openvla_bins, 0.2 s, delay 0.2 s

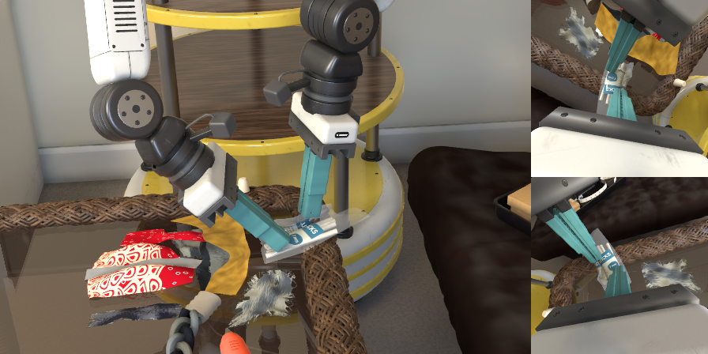R 15 80 1160, 70 61 36, 1 51 -86, 0. L 59 39 1187, -12 89 43, -34 -45 83, 2. Camera 681, -4 -86 -50

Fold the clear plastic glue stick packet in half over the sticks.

128 128 128 128 128 128 0 129 133 127 121 130 126 10
